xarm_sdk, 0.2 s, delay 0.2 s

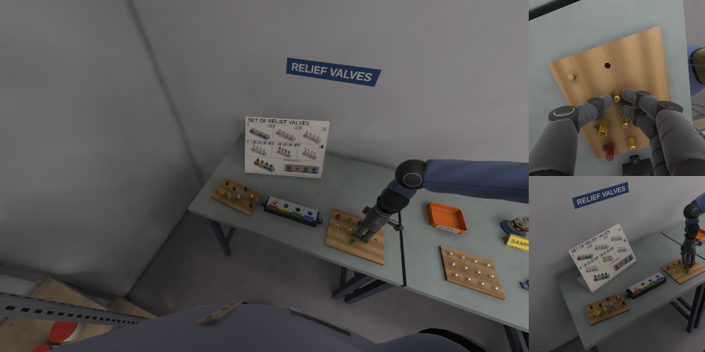R 527 -370 39, 0 0 -100, -83 56 0, 14, tips 0 -19 177, 15 18 179, -15 18 178. Base. Camera 132 0 831, 64 8 -77, 12 -99 -1
arm.set_servo_cartesian([527.0, -369.5, 39.3, -179.9, 0.3, -124.4])
arm.set_gripper_position(78)
arm.move_thumb(0.0, -18.9, 176.8)
arm.move_index(15.2, 17.6, 178.5)
arm.move_middle(-15.2, 17.6, 178.1)
base.move(0.0, 0.0, 0.0)

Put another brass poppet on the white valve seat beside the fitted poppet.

arm.set_servo_cartesian([527.0, -369.6, 39.6, -179.9, 0.3, -124.4])
arm.set_gripper_position(1)
arm.move_thumb(0.0, -10.7, 176.9)
arm.move_index(15.2, 9.5, 178.6)
arm.move_middle(-15.2, 11.0, 178.2)
